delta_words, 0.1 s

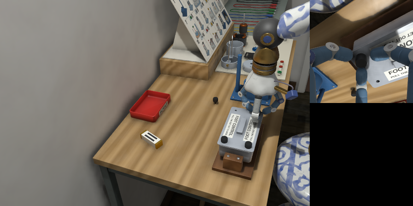R 244 560 674, -1 100 0, -100 -1 -9, 29, tips 0 -23 133, 20 11 133, -19 12 133. Base. Camera 638, -6 59 81, 100 10 0

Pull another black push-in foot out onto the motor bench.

R right 0 close 11t500506500i495497500m504497500 B500500500
